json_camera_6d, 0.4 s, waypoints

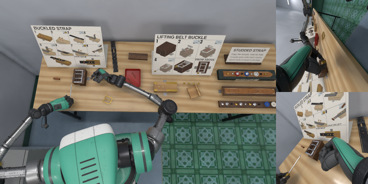R -303 -89 1140, -85 37 37, -21 -89 40, 0, tips 23 43 82, 17 50 122, 6 43 74, -10 40 66, -22 38 60. L -441 48 1110, 7 -42 91, -100 2 8, 3, tips 15 -34 123, 16 -60 124, 6 -45 62, -10 -43 56, -22 -42 51. Base. Camera 1149, 1 -28 -96
{"right": {"position": [-0.303, -0.089, 1.140], "rotation": [-0.475, -0.259, -0.841, -0.212, -0.894, 0.395], "gripper": 0.000, "thumb": [0.023, 0.043, 0.082], "index": [0.017, 0.050, 0.122], "middle": [0.006, 0.043, 0.074], "ring": [-0.010, 0.040, 0.066], "little": [-0.022, 0.038, 0.060]}, "left": {"position": [-0.441, 0.048, 1.110], "rotation": [0.047, 0.909, 0.414, -0.997, 0.015, 0.080], "gripper": 0.003, "thumb": [0.015, -0.034, 0.123], "index": [0.016, -0.060, 0.124], "middle": [0.006, -0.045, 0.062], "ring": [-0.010, -0.043, 0.056], "little": [-0.022, -0.042, 0.051]}, "base": [0.000, 0.000, 0.000]}

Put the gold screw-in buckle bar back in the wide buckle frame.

{"right": {"position": [-0.304, -0.088, 1.140], "rotation": [-0.469, -0.259, -0.844, -0.217, -0.893, 0.394], "gripper": 0.000, "thumb": [0.022, 0.044, 0.081], "index": [0.015, 0.050, 0.122], "middle": [0.006, 0.043, 0.074], "ring": [-0.010, 0.040, 0.066], "little": [-0.022, 0.038, 0.060]}, "left": {"position": [-0.428, 0.050, 1.122], "rotation": [0.049, 0.908, 0.416, -0.996, 0.015, 0.083], "gripper": 0.000, "thumb": [0.016, -0.048, 0.119], "index": [0.018, -0.047, 0.119], "middle": [0.006, -0.045, 0.063], "ring": [-0.010, -0.043, 0.055], "little": [-0.021, -0.042, 0.051]}, "base": [0.000, 0.000, 0.000]}
